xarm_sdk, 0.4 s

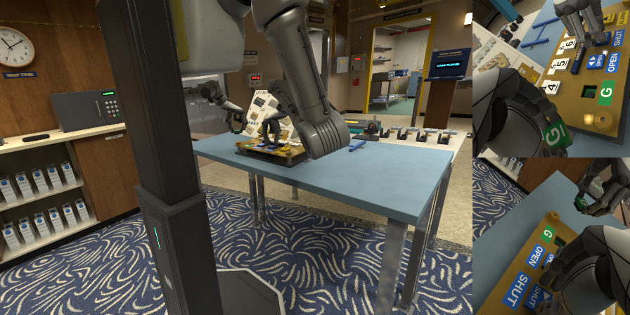R 388 13 924, 0 -1 -100, 1 100 -1, 20, tips 15 31 135, 26 66 135, 7 69 136, -11 44 72. L 389 234 956, 0 2 -100, -70 72 1, 27, tips 15 -29 134, 26 -71 135, 7 -72 135, -11 -47 60. Base. Camera -355 -594 1196, 62 71 -33, 73 -68 -9
right.set_servo_cartesian([387.8, 12.9, 924.1, -179.6, -0.2, 179.3])
right.set_gripper_position(165)
right.move_thumb(15.3, 31.3, 135.3)
right.move_index(25.8, 65.8, 135.1)
right.move_middle(6.7, 69.4, 136.0)
right.move_ring(-10.6, 43.7, 71.8)
left.set_servo_cartesian([389.0, 233.5, 956.1, 179.3, 0.6, -135.7])
left.set_gripper_position(218)
left.move_thumb(15.0, -28.7, 133.7)
left.move_index(25.6, -71.3, 135.3)
left.move_middle(7.2, -71.6, 135.2)
left.move_ring(-10.8, -46.6, 59.9)
base.move(0.0, 0.0, 0.0)

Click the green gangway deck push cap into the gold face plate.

right.set_servo_cartesian([389.0, -30.0, 967.6, -179.8, 0.1, 177.9])
right.set_gripper_position(205)
right.move_thumb(14.8, 29.1, 134.1)
right.move_index(25.9, 72.2, 135.4)
right.move_middle(7.0, 72.1, 135.6)
right.move_ring(-10.5, 43.7, 71.3)
left.set_servo_cartesian([389.6, 149.0, 938.3, 179.7, -0.4, -175.6])
left.set_gripper_position(96)
left.move_thumb(16.0, -49.9, 127.0)
left.move_index(24.6, -60.4, 132.3)
left.move_middle(6.5, -61.7, 131.2)
left.move_ring(-10.8, -45.7, 60.5)
base.move(-0.1, -0.1, 0.0)
